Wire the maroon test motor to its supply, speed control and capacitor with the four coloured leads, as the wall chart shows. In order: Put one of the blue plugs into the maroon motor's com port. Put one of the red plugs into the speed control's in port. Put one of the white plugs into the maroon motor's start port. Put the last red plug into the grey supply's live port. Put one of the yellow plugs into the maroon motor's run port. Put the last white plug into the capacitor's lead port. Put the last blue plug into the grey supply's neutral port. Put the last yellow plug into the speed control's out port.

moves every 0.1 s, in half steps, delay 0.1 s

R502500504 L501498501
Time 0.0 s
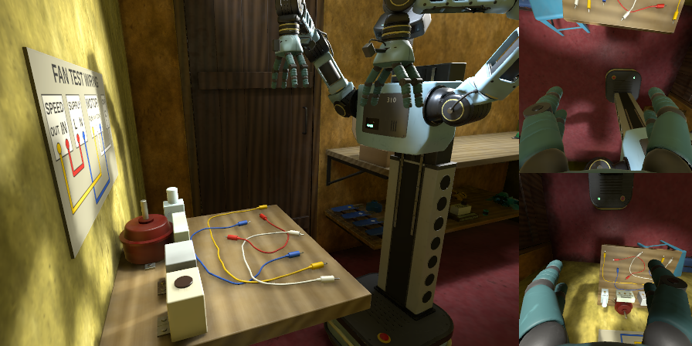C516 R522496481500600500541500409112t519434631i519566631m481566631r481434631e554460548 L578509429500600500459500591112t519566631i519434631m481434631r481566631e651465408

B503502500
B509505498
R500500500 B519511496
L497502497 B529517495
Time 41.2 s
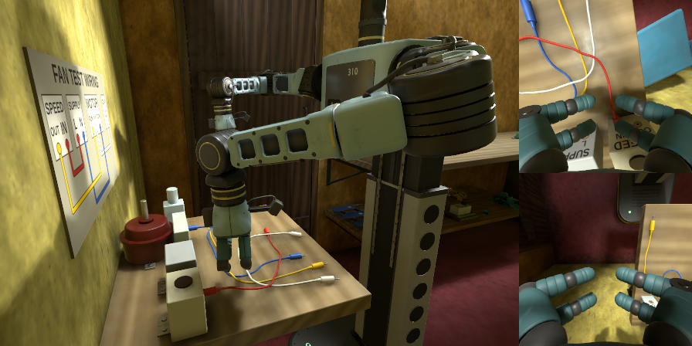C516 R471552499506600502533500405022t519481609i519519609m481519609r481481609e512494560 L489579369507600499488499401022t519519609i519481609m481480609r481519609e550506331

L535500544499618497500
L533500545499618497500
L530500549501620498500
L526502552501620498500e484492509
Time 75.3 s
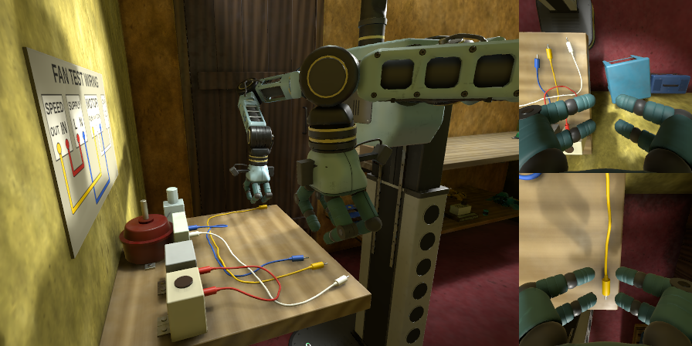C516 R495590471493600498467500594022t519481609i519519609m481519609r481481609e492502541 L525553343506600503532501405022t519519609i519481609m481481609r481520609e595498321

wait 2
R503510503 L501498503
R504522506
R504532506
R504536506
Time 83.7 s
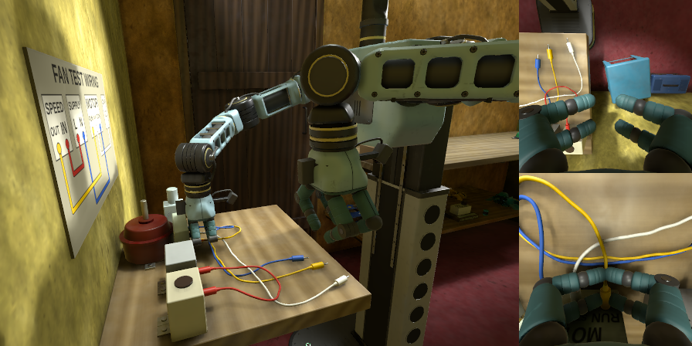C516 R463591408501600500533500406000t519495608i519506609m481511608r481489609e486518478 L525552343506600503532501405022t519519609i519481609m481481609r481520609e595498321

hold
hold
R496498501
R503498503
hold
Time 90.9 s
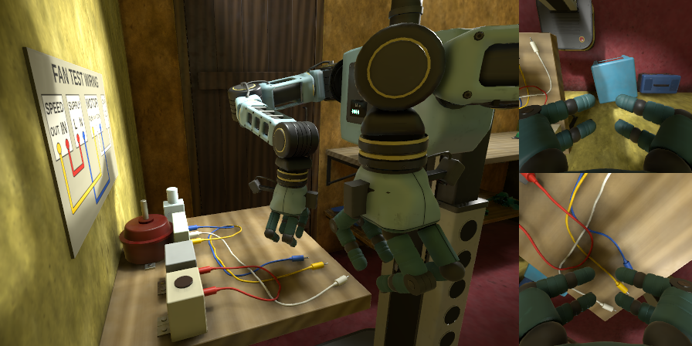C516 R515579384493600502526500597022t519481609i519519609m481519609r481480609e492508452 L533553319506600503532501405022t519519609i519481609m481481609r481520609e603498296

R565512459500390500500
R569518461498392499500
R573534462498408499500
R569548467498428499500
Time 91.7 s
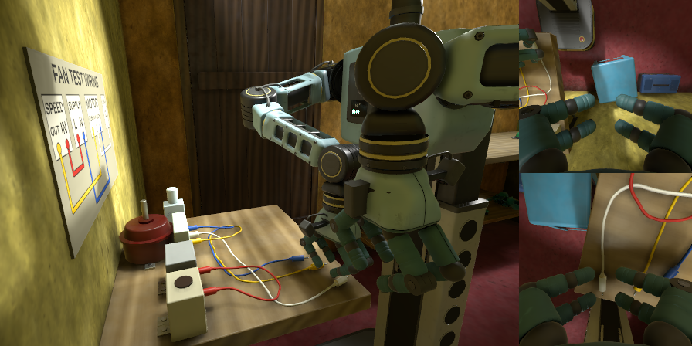C516 R534589373494600496441500581022t519481609i519519609m481519609r481480609e500512438 L533553319506600503532501405022t519519609i519481609m481481609r481520609e603498296

hold
hold
R499510502499502502500
R498520499499504504500
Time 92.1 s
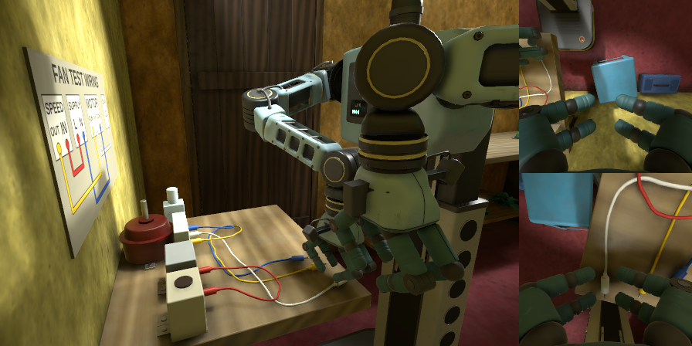C516 R534590372494600496441500581022t519481609i519519609m481519609r481480609e501512438 L533553319506600503532501405022t519519609i519481609m481481609r481520609e603498296

R498530499
R498532499
R499530502497502501500
R499524502
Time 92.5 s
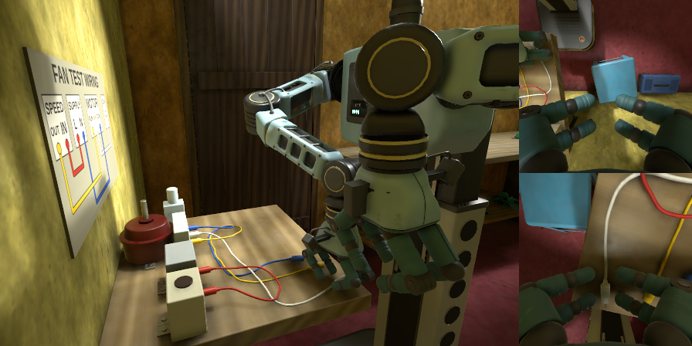C516 R534595372493600496442499582022t519481609i519519609m481519609r481480609e502514437 L533553319506600503532501405022t519519609i519481609m481481609r481520609e603498296

R501516503
hold
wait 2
Rt500505500i500495500m500496501r500504501
hold
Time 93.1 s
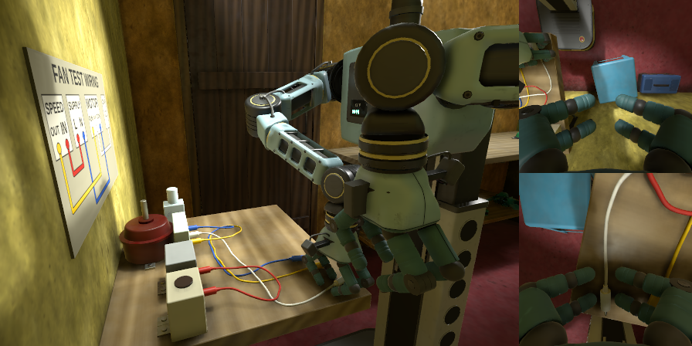C516 R534597372493600495443500582022t519481609i519519609m481519608r481481608e502516437 L533553319506600503532501405022t519519609i519481609m481481609r481520609e603498296

Rt500505500i500495500m500496501r500504501
Rt500505500i500495500m500496501r500504501
Rt500505500i500495500m500496501r500504501
Rt500505500i500495500m500496501r500504501
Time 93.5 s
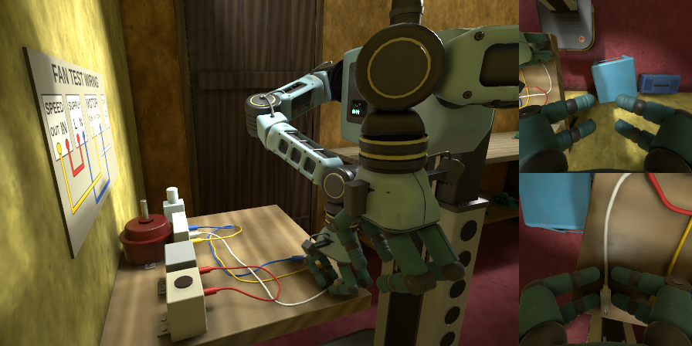C516 R534597372493600495443500582008t519488609i519512609m481514608r481486609e502516437 L533553319506600503532501405022t519519609i519481609m481481609r481520609e603498296

Rt500505500i500495500m500501500r500499500
Rt500505500i500495500m500501500r500499500
Rt500504500i500495500
Rt500502498i500497497m500495498r500505498
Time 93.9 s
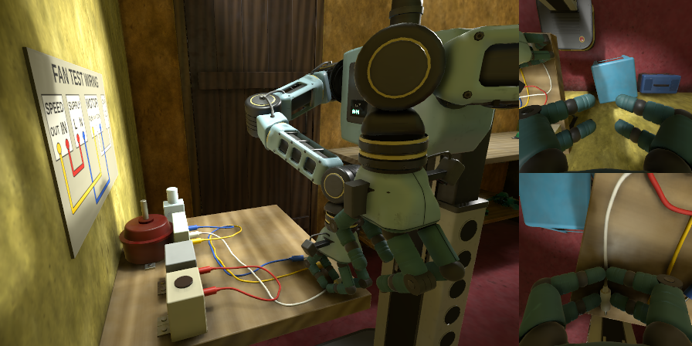C516 R534598372493600495443500582000t519494610i519507609m481513608r481487608e502516437 L533553319506600503532501405022t519519609i519481609m481481609r481520609e603498296

Rt500507493i500489490m500487492r500513492
Rt500511489i500484484m500481486r500519486
Rt500511490i500483484m500481485r500519485
Ri500484485
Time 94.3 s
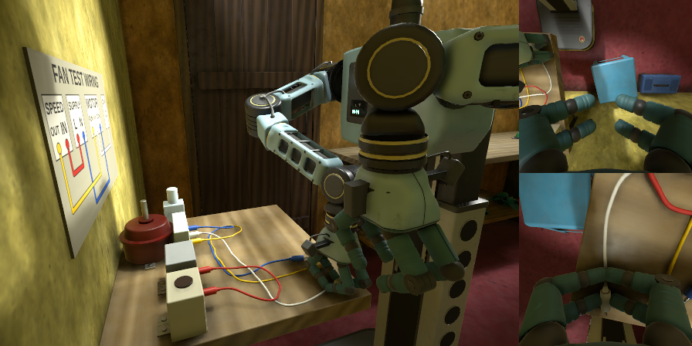C516 R534598372493600495443500582000t519495608i519506608m481511608r481489608e502516437 L533553319506600503532501405022t519519609i519481609m481481609r481520609e603498296

hold
hold
R495490507500502500500
R490476511500506500500
R481456519500512500500
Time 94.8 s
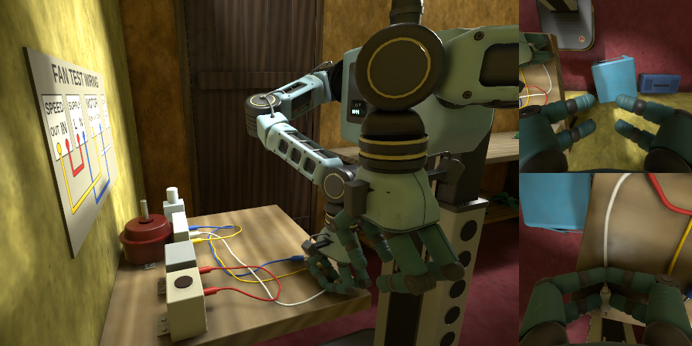C516 R534597372493600495443500582000t519495608i519506608m481511608r481489608e502515438 L533553319506600503532501405022t519519609i519481609m481481609r481520609e603498296

R474442527500516500500
R466436537500524500500
R456436548500536500500
R442448562500556500500
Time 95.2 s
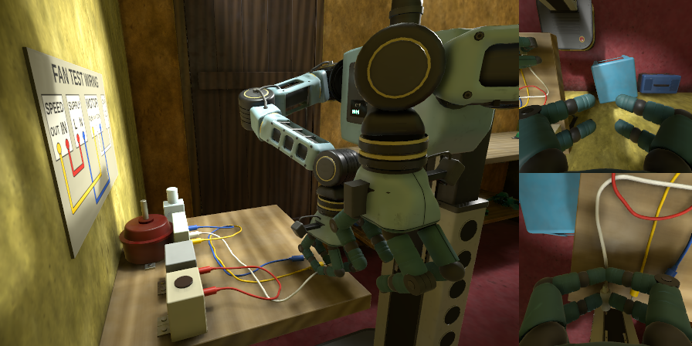C516 R530589376493600495450500587000t519495608i519506608m481511608r481489608e498511442 L533553319506600503532501405022t519519609i519481609m481481609r481520609e603498296

R432464580500576500500
R424482590500592500500
R423494598503600499500
R425502599503604499500
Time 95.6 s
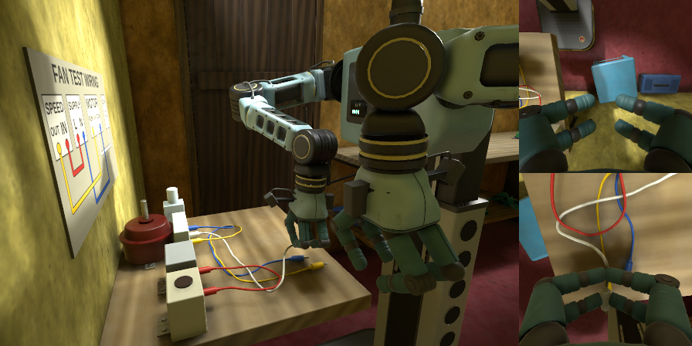C516 R517582389491600498494501600000t519495608i519506608m481511608r481489608e490508459 L533553319506600503532501405022t519519609i519481609m481481609r481520609e603498296

R427504600503604499500
R430506598502604501500
R432506597500604500500e497498599
R435506596500604500500
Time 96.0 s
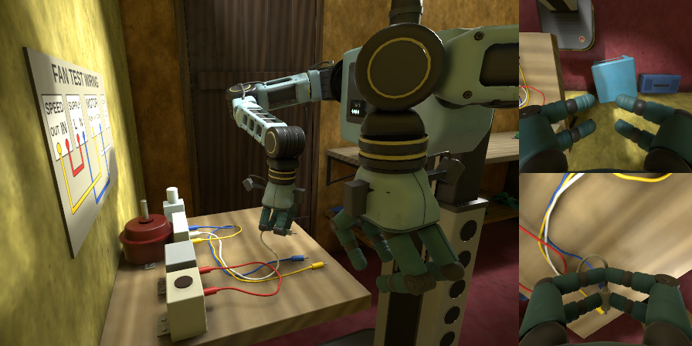C516 R505583406493600504552501586000t519495608i519506608m481511608r481489608e488508477 L533553319506600503532501405022t519519609i519481609m481481609r481520609e603498296

R435504594500604500500
R438504593501604498500
R439504589501604498500
R440504587500604500500
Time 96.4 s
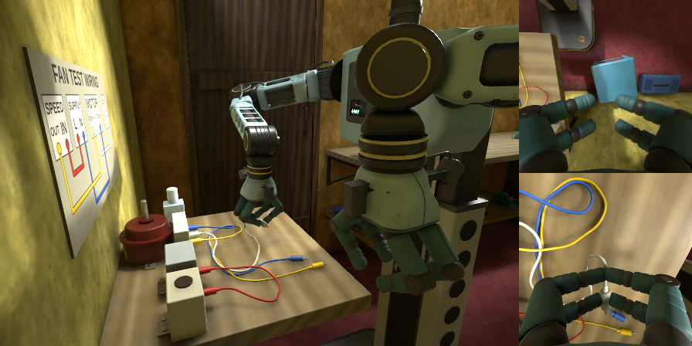C516 R494583421497600506591501541000t519495608i519506608m481511608r481489608e490508493 L533553319506600503532501405022t519519609i519481609m481481609r481520609e603498296

R441504583502602501500
R440504581502602501500
R441504577500602500500e524490559
R440504574500602500500
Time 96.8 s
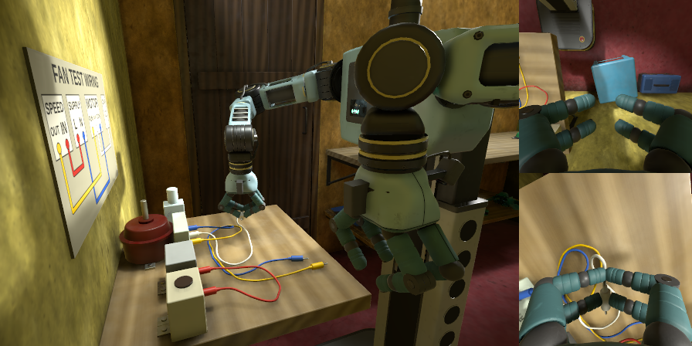C516 R484584435501600507598500481000t519495608i519506608m481511608r481489608e494508505 L533553319506600503532501405022t519519609i519481609m481481609r481520609e603498296

R439502572500602500500
R437504571500604500500
R435504566500602500500
R430510556500590500500
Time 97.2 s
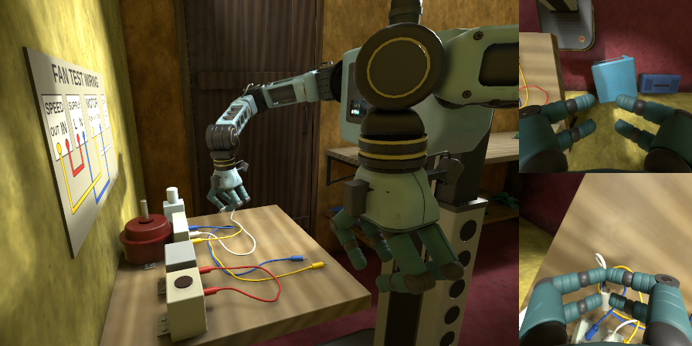C516 R474585447506600505570500429000t519495608i519506608m481510608r481489608e498507513 L533553319506600503532501405022t519519609i519481609m481481609r481520609e603498296

R427516540500574500500
R430524520500550500500
R437526504501530503500
R451524495501514503500
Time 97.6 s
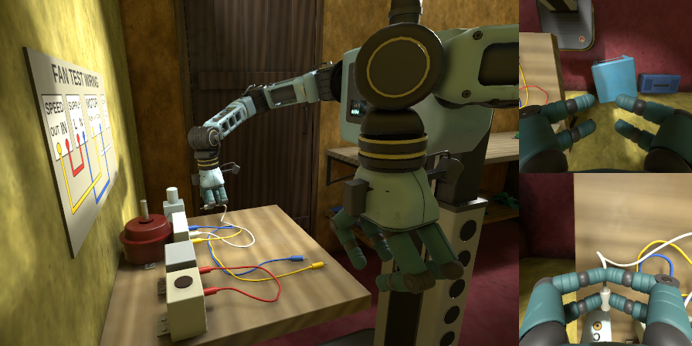C516 R461588453508600502535499406000t519495608i519506608m481510608r481489608e498509511 L533552320506600503532501405022t519519609i519481609m481481609r481520609e603498296

R465520492
R479512493
hold
hold
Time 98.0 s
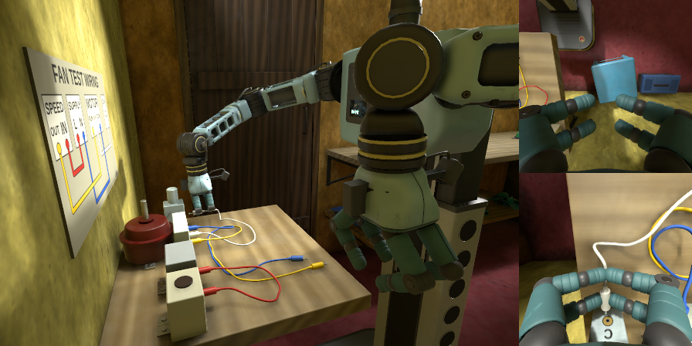C516 R455591452508600503531500405000t519495608i519506608m481510608r481489608e496510508 L533553319506600503532501405022t519519609i519481609m481481609r481520609e603498296

hold
hold
R499498497
R495496496499500502500
R494496494
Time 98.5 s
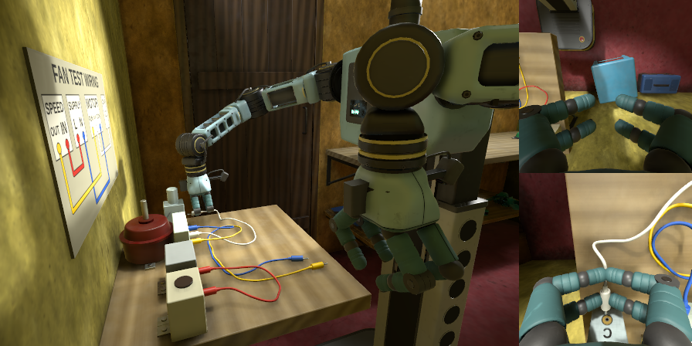C516 R455591452507600502532500405000t519495608i519506608m481510608r481489608e496510507 L533553319506600503532501405022t519519609i519481609m481481609r481520609e603498296

R491496495
R491498495
R491498497
hold
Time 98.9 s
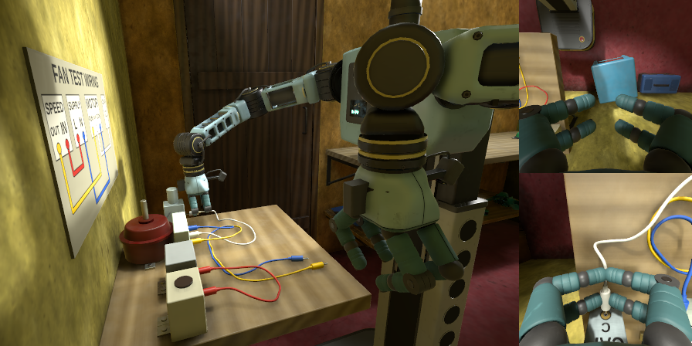C516 R453591451506600502532500405000t519495608i519506608m481510608r481489608e495510506 L533553319506600503532501405022t519519609i519481609m481481609r481520609e603498296

hold
hold
hold
R496500499
R494500498
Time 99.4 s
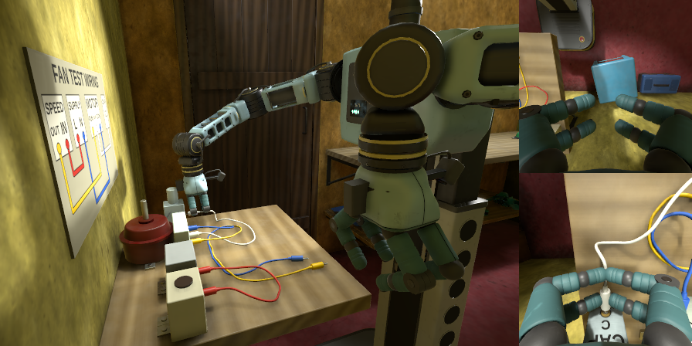C516 R453591451506600502532500405000t519495608i519506608m481510608r481489608e495511505 L533552319506600503532501405022t519519609i519481609m481481609r481520609e603498296

R492500497
R491498497
R487498495
R487498495
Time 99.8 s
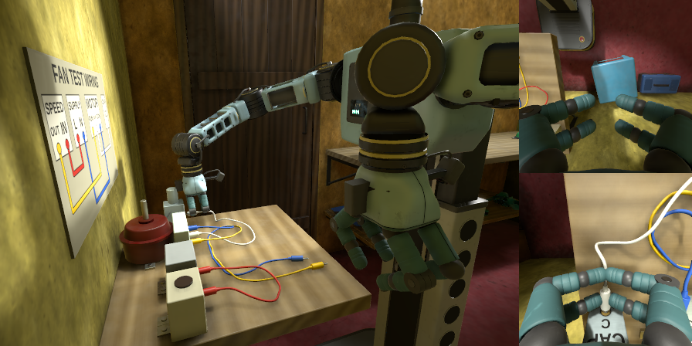C516 R452591450506600502532500405000t519495608i519506608m481510608r481489608e494511504 L533552320506600503532501405022t519519609i519481609m481481609r481520609e603498296

R487498495
R485500495
R483500494
R483500494
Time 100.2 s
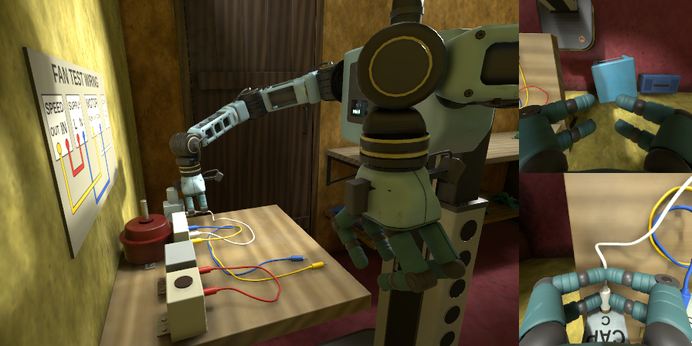C516 R451591450506600502531500405000t519495608i519506608m481510608r481489608e494511503 L533552320506600503532501405022t519519609i519481609m481481609r481520609e603498296

hold
L500500500
hold
hold
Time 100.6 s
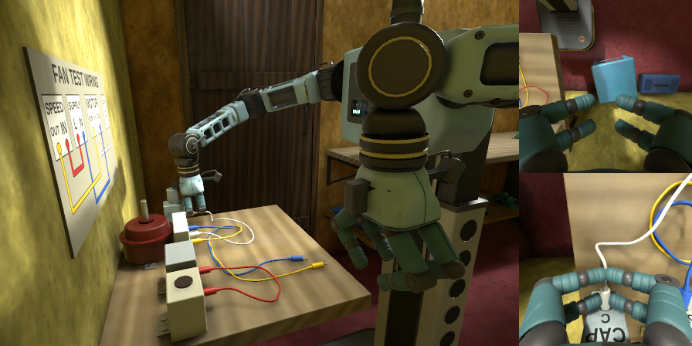C516 R450591450506600502532500405000t519495608i519506608m481510608r481489608e494511503 L533552320506600503532501405022t519519609i519481609m481481609r481520609e603498296

R494498498r500519484
R498498499
R500498500
R504498501
hold
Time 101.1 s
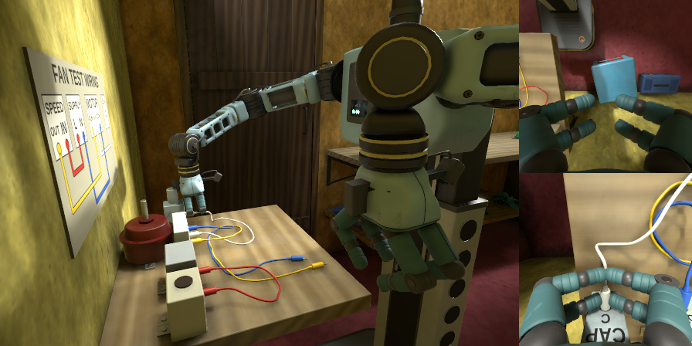C516 R450591450506600502531500405000t519495608i519506608m481510608r481489609e494511503 L533553319506600503532501405022t519519609i519481609m481481609r481520609e603498296

hold
R504498499500500500500
hold
hold
hold
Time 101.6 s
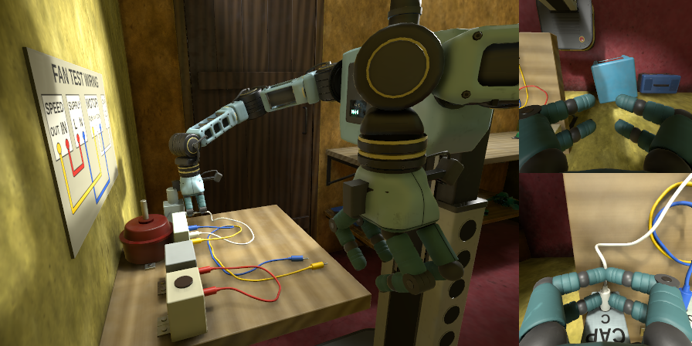C516 R450591450506600502531500405000t519495608i519506608m481510608r481489609e494511504 L533553319506600503532500405022t519519609i519481609m481481609r481520609e603498296

Rt500509492i500486486m500484487r500517486
Rt500500497i500496494m500493494r500508493
Rt500490501i500508500m500504500r500497499
Rt500487501i500513501m500509501r500493500
Rt500489502m500509501r500492500
R502500501r500493501
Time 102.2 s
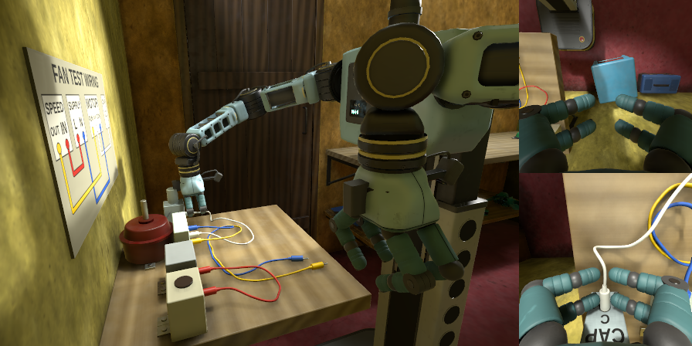C516 R451591449506600502531500405017t519483609i519516609m481517609r481483609e494511504 L533553319506600503532501405022t519519609i519481609m481481609r481520609e603498297

Rm500502500r500497500
Rr500500501
Rr500501500
R501498503
R503490503
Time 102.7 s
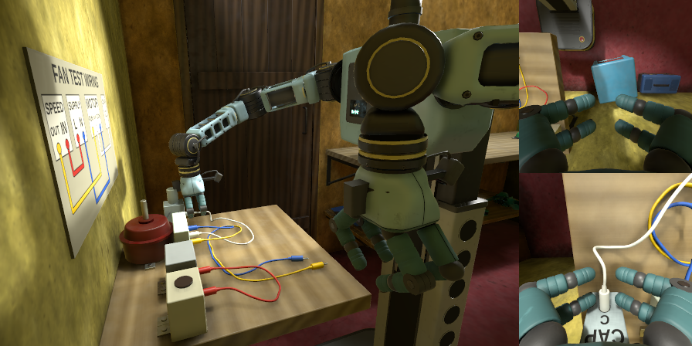C516 R450591450506600502531500405022t519481609i519519609m481519609r481480609e494511504 L533553319506600503532501405022t519519609i519481609m481481609r481520609e603498297

R505478504
R517460506500498500500
R533440509500496500500e508468530
R552436501500474500500
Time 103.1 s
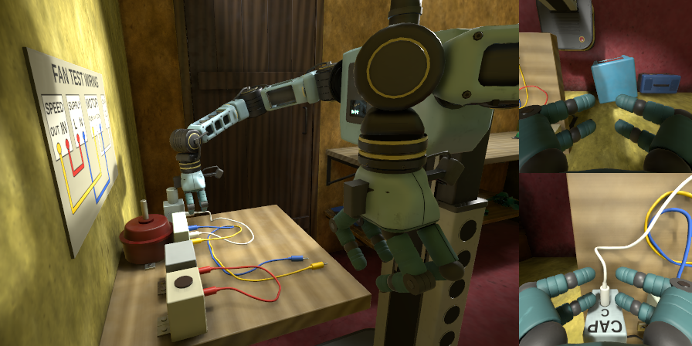C516 R453586450506600502532500405022t519481609i519519609m481519609r481480609e495508507 L533553319506600503532501405022t519519609i519481609m481481609r481520609e603498297

R569450484500440500500
R578474466500408500500
R579490451501388498500
R576500446503382499500
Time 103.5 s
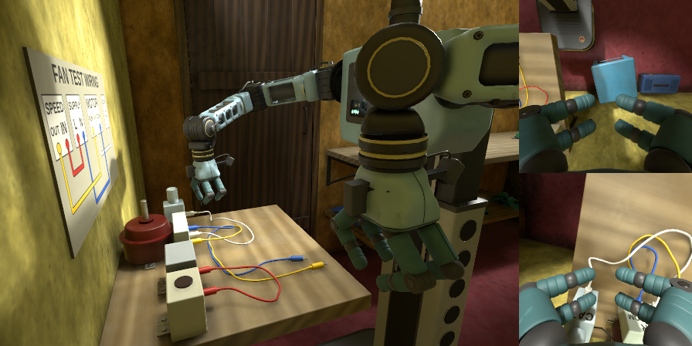C516 R463579447504600504563500422022t519481609i519519609m481519609r481480609e496505510 L533552319506600503532501405022t519519609i519481609m481481609r481520609e603498297

R574502441503380499500
R572502438500380500500
R571502436501380498500e479496457
R570502433500380500500
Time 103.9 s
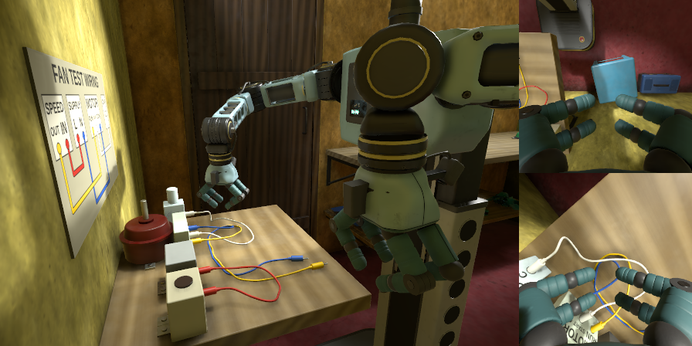C516 R475580437500600507598501481022t519481609i519519609m481519609r481480609e494506506 L533553319506600503532501405022t519519609i519481609m481481609r481520609e603498296

R569502429500380500500
R569500424500380500500
R572502421500380500500
R575500420500380500500
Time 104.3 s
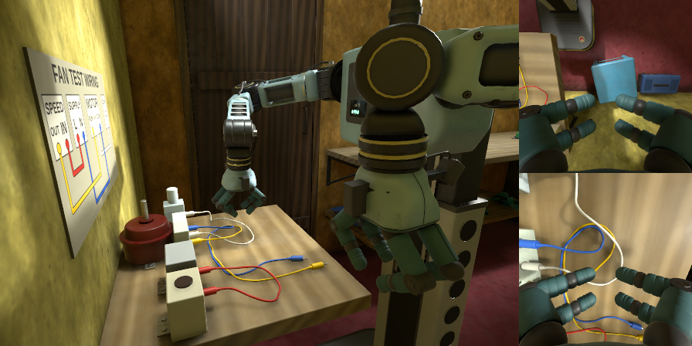C516 R487580423495600506582501557022t519481609i519519609m481519609r481480609e490506494 L533553319506600503532500405022t519519609i519481609m481481609r481520609e603498296

R576502416500380500500
R580506416500386500500e489502411
R583514415500392500500e494504403
R583526419498412499500e501514405
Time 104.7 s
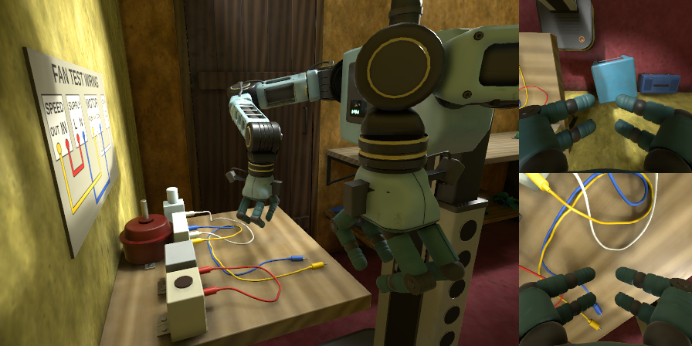C516 R499581410493600503536500593022t519481609i519519609m481519609r481480609e488506483 L533553319506600503532500405022t519519609i519481609m481481609r481520609e603498296

R578540430498440499500e508522412
R563544446498466499500e512530428
R547542463
R528528480
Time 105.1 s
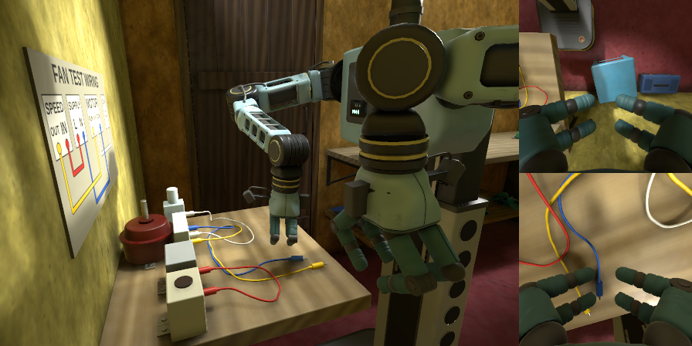C516 R512588397492600500500500600022t519481609i519519609m481519609r481480609e489511465 L533553319506600503532501405022t519519609i519481609m481481609r481520609e603498296

R515516493
hold
hold
hold
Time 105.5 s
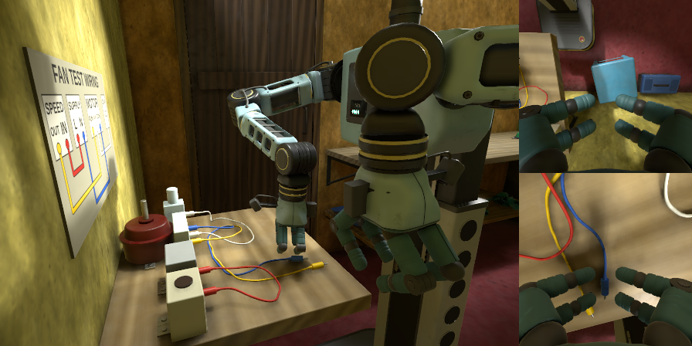C516 R514590396493600500500500600022t519481609i519519609m481519609r481480609e490512464 L533553319506600503532501405022t519519609i519481609m481481609r481520609e603498296

R502508501
R504520501500502500500
R504530501
R503534503
R501530503
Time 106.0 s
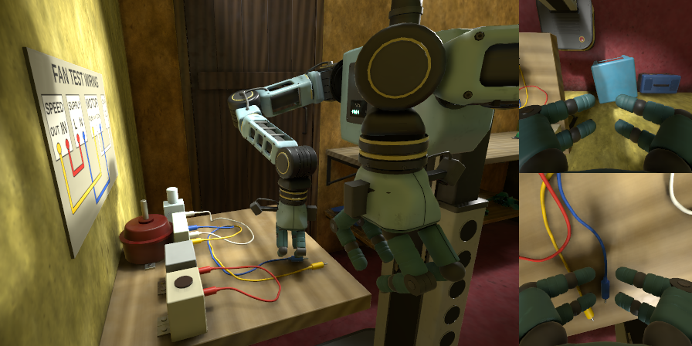C516 R514593396493600500501500600022t519481609i519519609m481519609r481480609e490514463 L533553319506600503532501405022t519519609i519481609m481481609r481520609e603498297

R501524503
R501516503
hold
hold
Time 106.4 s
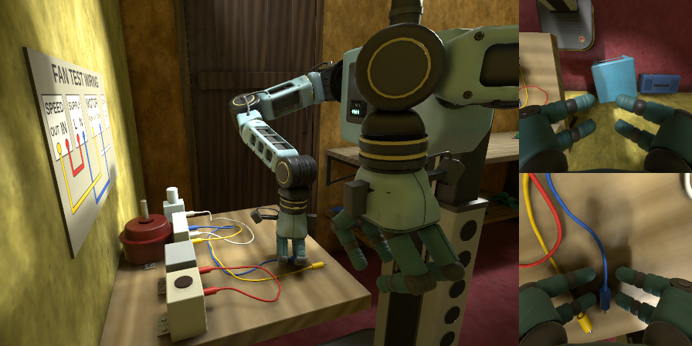C516 R514597396493600500501500600022t519481609i519519609m481519609r481481609e491516462 L533553319506600503532501405022t519519609i519481609m481481609r481520609e603498296

hold
Rt500505500i500495500m500496501r500504501
hold
Rt500505500i500495500m500496501r500504501
Rt500505500i500495500m500496501r500504501
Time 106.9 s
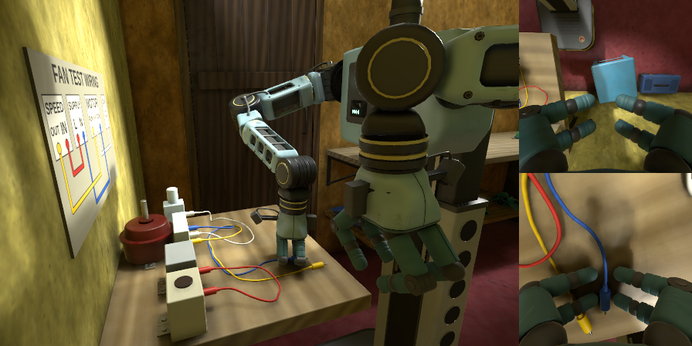C516 R514598396493600500501500600014t519485609i519515609m481516608r481484609e491516463 L533553319506600503532501405022t519519609i519481609m481481609r481520609e603498296

Rt500505500i500495500m500496500r500505500
Rt500505500i500495500m500496500
Rt500505500i500495500m500501500r500499500
Rt500505500i500495500
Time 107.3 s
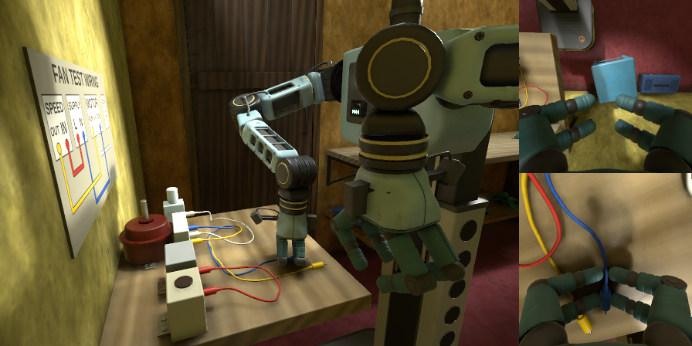C516 R514598396493600500501500600002t519491609i519510609m481513609r481487609e491516463 L533553319506600503532501405022t519519609i519481609m481481609r481520609e603498296

Ri500495500
Rt500502498i500496497m500494498r500506498
Rt500507493i500489490m500487492r500513492
Rt500511489i500483483m500481486r500519486
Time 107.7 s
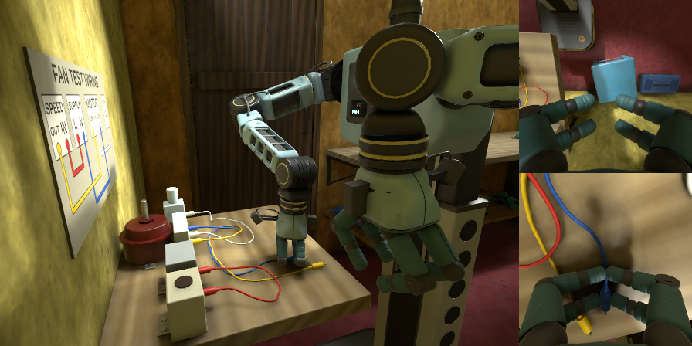C516 R514598396493600500501500600000t519494609i519507609m481512608r481488608e491516463 L533553319506600503532501405022t519519609i519481609m481481609r481520609e603498296

Rt500511489i500483483m500482485r500519485
Rt500511490r500518485
hold
hold
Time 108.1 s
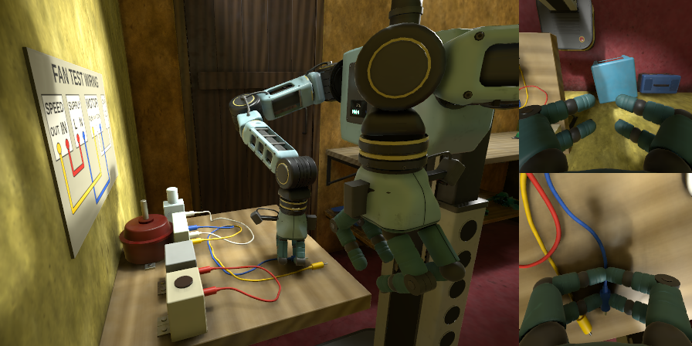C516 R514598396493600500501500600000t519495608i519506608m481511607r481489608e491516463 L533553319506600503532501405022t519519609i519481609m481481609r481520609e603498296

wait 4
R497486503500508500500
R492470504500518500500
R485448505500534500500
R481434506500550500500
